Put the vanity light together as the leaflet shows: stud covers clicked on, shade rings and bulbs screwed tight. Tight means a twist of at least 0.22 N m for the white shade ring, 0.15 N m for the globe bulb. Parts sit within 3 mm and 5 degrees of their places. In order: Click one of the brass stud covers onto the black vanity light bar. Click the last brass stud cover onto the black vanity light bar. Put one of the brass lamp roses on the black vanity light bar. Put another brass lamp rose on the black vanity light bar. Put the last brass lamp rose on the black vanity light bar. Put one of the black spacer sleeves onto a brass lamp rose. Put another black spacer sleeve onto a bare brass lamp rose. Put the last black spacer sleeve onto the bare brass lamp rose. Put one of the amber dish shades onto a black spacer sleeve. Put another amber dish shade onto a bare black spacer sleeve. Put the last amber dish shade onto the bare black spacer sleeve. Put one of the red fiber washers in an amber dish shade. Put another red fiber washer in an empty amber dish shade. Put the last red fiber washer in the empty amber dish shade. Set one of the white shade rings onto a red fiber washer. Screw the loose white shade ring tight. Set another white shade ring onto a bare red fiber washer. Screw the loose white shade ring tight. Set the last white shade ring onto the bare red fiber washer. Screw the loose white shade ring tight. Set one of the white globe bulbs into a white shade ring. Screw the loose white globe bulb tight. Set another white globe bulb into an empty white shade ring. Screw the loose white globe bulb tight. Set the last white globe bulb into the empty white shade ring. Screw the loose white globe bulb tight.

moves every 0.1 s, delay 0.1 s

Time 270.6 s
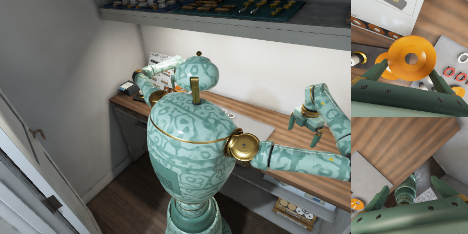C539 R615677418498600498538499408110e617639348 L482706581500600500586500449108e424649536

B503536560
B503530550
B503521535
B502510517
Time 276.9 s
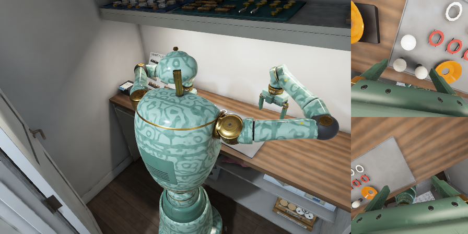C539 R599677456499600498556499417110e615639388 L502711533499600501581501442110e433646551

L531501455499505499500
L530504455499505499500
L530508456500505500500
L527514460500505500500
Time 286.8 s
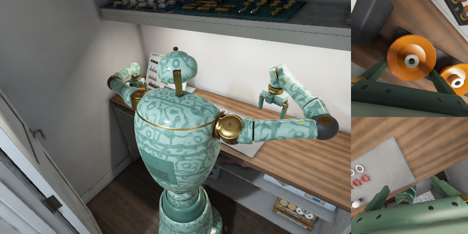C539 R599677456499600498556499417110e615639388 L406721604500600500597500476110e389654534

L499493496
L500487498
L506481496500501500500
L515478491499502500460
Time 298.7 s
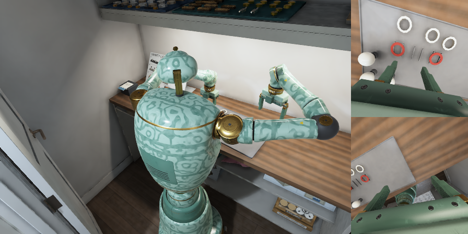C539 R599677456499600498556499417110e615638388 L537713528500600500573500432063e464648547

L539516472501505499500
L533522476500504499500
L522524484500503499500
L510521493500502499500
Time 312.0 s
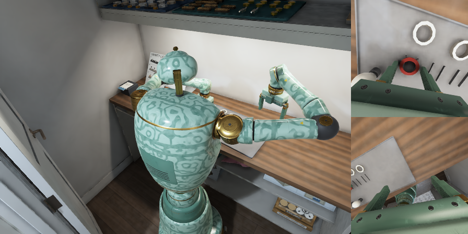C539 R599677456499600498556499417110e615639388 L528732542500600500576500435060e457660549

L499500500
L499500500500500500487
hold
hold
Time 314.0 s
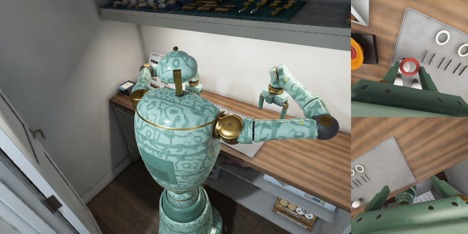C539 R599677456499600498556499417110e615639388 L509712552500600500581500441051e439648551

L457495524500495501500
L456497524499495501500
L456498525499495500500
L455498526500494500500
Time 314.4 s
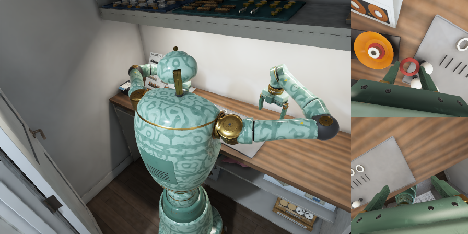C539 R599677456499600498556499417110e615639388 L490710563500600500585500448051e421648549

L454499526500494500500
L455500526500494500500
L454500526500494500500
L454500526501495501500
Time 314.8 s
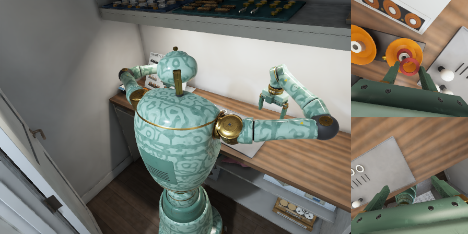C539 R599677456499600498556499417110e615639388 L471710574501600499589499455051e406649544

L454500526501495501500
L455500527500495500500
L456500526500495500500
L460503523501496500500
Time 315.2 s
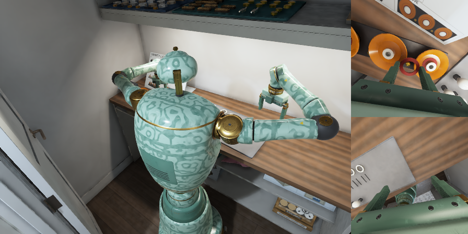C539 R599677456499600498556499417110e615639388 L451710586500600499592499462051e396650539

L466507519501497500500
L479509512500498500500
L491510506
L498507502501499501500
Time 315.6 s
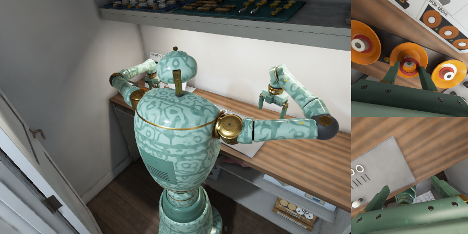C539 R599677456499600498556499417110e615639388 L439713592500600499594499466051e393651536

L500504500
hold
hold
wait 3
L500503499
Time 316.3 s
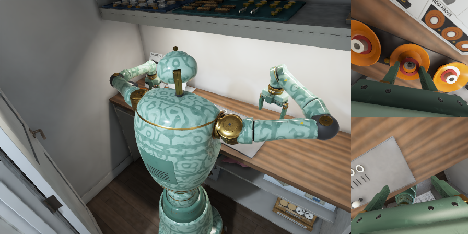C539 R599677456499600498556499417110e615639388 L438715593500600500594500466051e393652537

L500506499
L500509500
L500510500
L500511500
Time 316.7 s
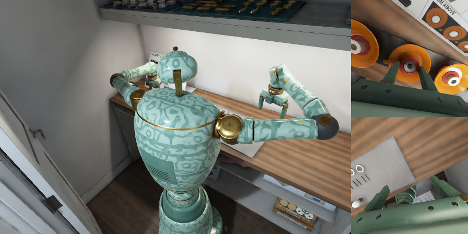C539 R599677456499600498556499417110e615639388 L438718593499600500594501466051e393653537

L500510499
L500506499
L500503500
hold
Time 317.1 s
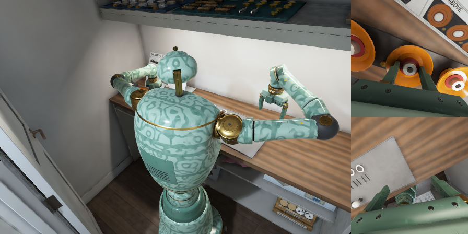C539 R599677456499600498556499417110e615639388 L438722593500600500594500466051e393654537

hold
L500499499
hold
L500499499500500500510
L500500500500500500505
L500499500
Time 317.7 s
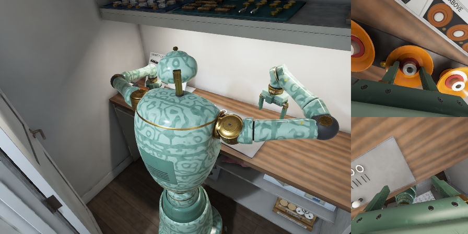C539 R599677456499600498556499417110e615639388 L438722593500600500594500466059e393654537

L500495500
L500487499
L504480497
L510476494500499500503
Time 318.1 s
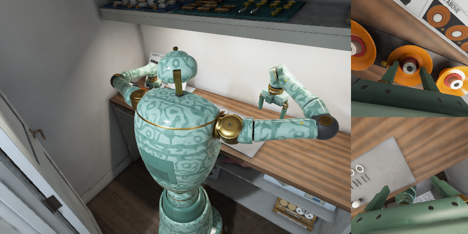C539 R599677456499600498556499417110e615639388 L438720593500600500594500466056e393653537

L523481488500498500500
L534487481500497500500e510492507
L542494476499497500500
L546497475499496500500
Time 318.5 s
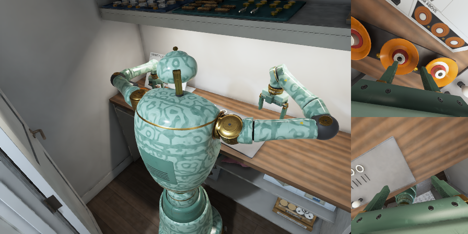C539 R599677456499600498556499417110e615638388 L448712588500600501595500469059e395651538

L548499474500496500500
L548499474500496500500
L548499474500496500500
L548500474500495500500
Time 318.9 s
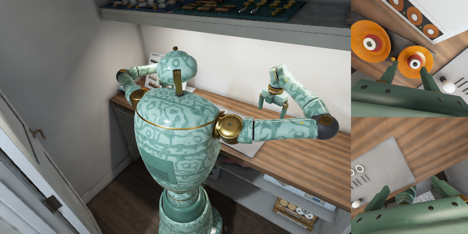C539 R599677456499600498556499417110e615638388 L468711577500600501597500475059e404649543

L548500474500495500500
L548499474499496500500
L547499474499496500500
L548500474500495500500e541491507
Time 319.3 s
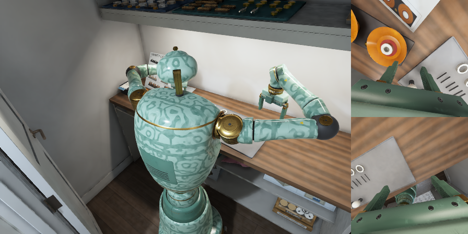C539 R599677456499600498556499417110e615638388 L489711566499600500598501481059e419648549

L548500475501495499500e544492505
L548499475501495499500
L548499475500495500500
L548498474500496500500
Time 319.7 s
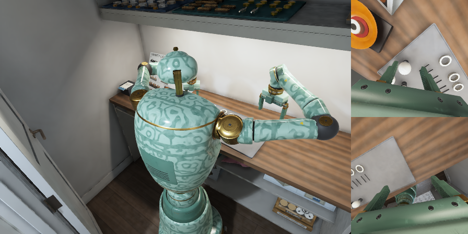C539 R599677456499600498556499417110e615639388 L510712555500600500599500489059e438645551

L549499474500496499500
L549500474500495499500
L548500475500495499500
L548501475501496499500
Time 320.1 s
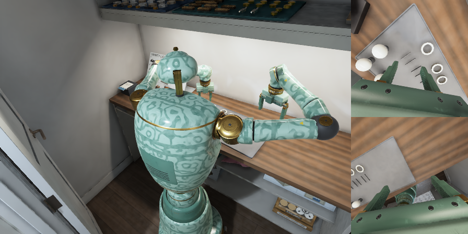C539 R599677456499600498556499417110e615639388 L532711544499600500600501496059e460643548

L549503475501496499500
L549505474500496499500
L548508475500496499500
L546512476501497499500
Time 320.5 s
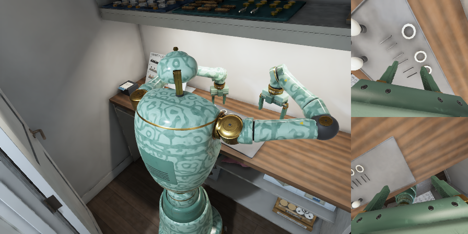C539 R599677456499600498556499417110e615639388 L553713533499600500600501502059e481645539

L540519480501497499500
L531523485
L518522492500498499500
L506517498
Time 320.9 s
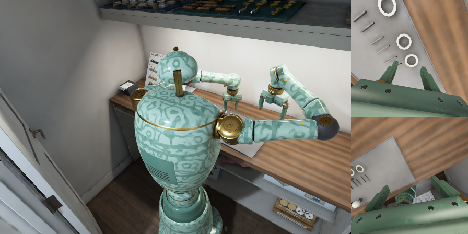C539 R599677456499600498556499417110e615639388 L569720524499600500600501507059e498652524

L501510501
L500505501
hold
hold
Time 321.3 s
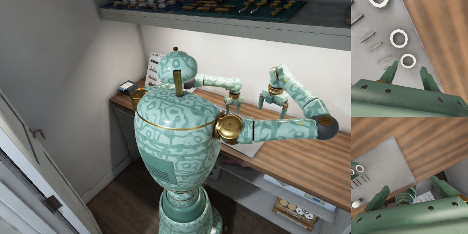C539 R599677456499600498556499417110e615639388 L571725523499600500600501508059e500656522

hold
hold
hold
L498504501500504500497
L496508501500509500497
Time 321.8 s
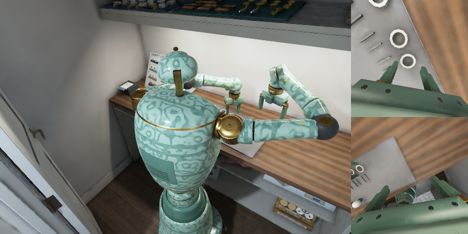C539 R599677456499600498556499417110e615639388 L571726523500600500600500507059e500656522

L495512502500514500500
L496514501500515500500
L498513500500512499500
L499511500500507499500
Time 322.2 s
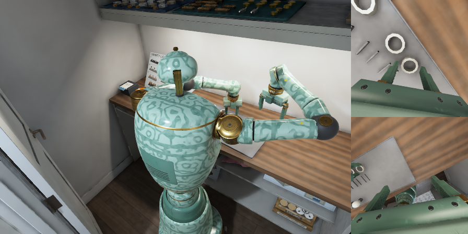C539 R599677456499600498556499417110e615639388 L570731524500600500599500488056e499659523

L499507500
L500503500
L500501500
hold
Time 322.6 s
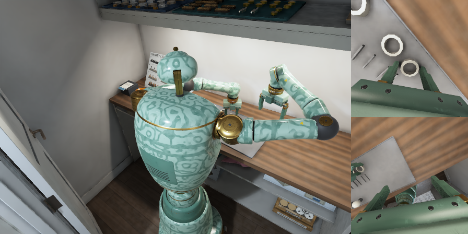C539 R599677456499600498556499417110e615639388 L570734524500600500599500484056e498662523

hold
L500499500500500500483
hold
hold
hold
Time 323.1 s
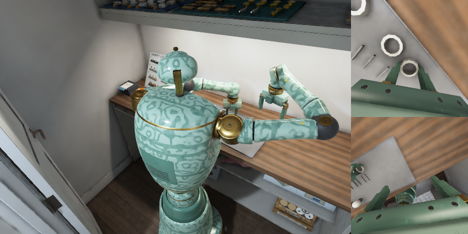C539 R599677456499600498556499417110e615639388 L570734524500600500599500484045e499662523

L499500499500500500492
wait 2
L500499500
hold
L500498500
L499493500
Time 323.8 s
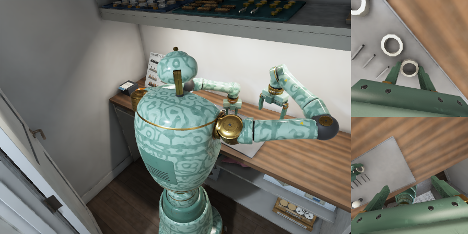C539 R599677456499600498556499417110e615639388 L570734524500600500599500484045e499662522

L499486500
L496476501500498500500
L491467504500496501500
L482466508500495501500
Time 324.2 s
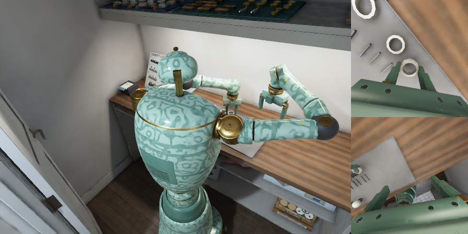C539 R599677456499600498556499417110e615639388 L569726525500600500599500486045e497658525

L473470513500494500500
L465476517499494500500
L460481520499493501500
L457486522499492501500
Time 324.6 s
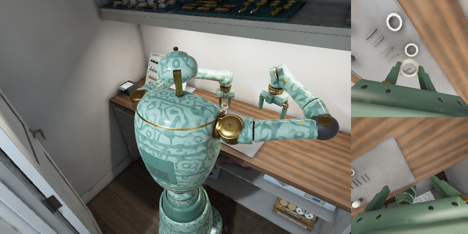C539 R599677456499600498556499417110e615639388 L557715531501600500600499494045e487649535

L455489522499492501500
L453492523500491501500
L452494524500491501500
L451496525499490501500
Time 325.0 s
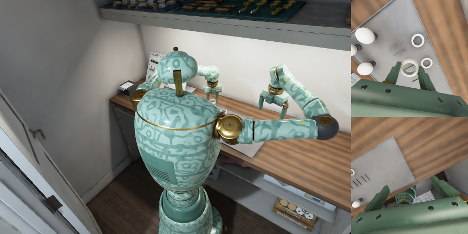C539 R599677456499600498556499417110e615639388 L538710541501600501600499507045e468643545

L450498525499490501500
L450499525499490501500
L449499526500490501500
L449500526500490501500
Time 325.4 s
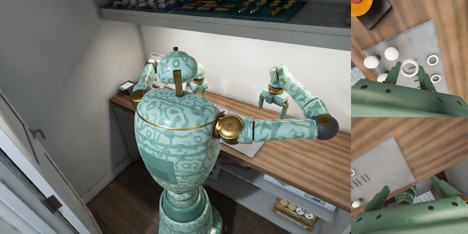C539 R599677456499600498556499417110e615639388 L520709550501600500598499519045e447641550

L449500526500490500500
L449500526499490500500
L449500526499491501500
L450500526500491501500
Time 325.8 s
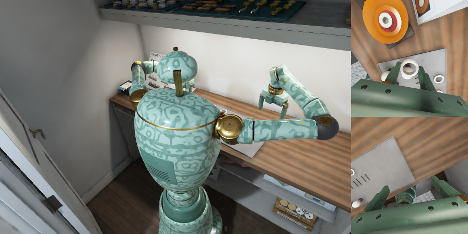C539 R599677456499600498556499417110e615639388 L495709563501600500594499535045e427642550

L452501526500492500500
L455503524500493500500
L460506520500494501500
L474509513500496501500
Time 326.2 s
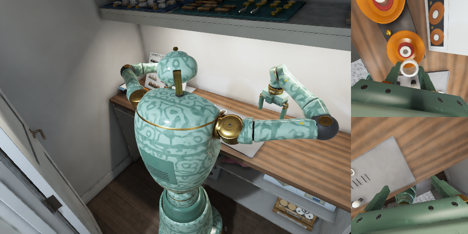C539 R599677456499600498556499417110e615639388 L475710574501600500589500546045e410644546

L487511507500497500500
L496508502
L499504500
hold
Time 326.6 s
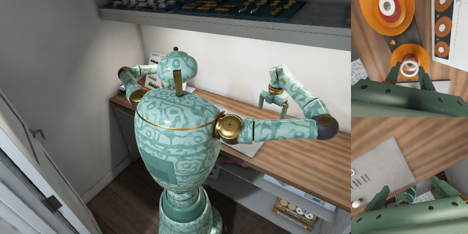C539 R599677456499600498556499417110e615639388 L470714577500600500587500549045e406646544

hold
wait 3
L500503500
L501506501
L501508501
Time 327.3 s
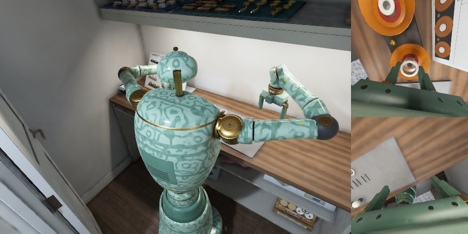C539 R599677456499600498556499417110e615639388 L470715577500600500587500549045e406647544

L500508501501500500500
L499508500
L499508499
L500508500
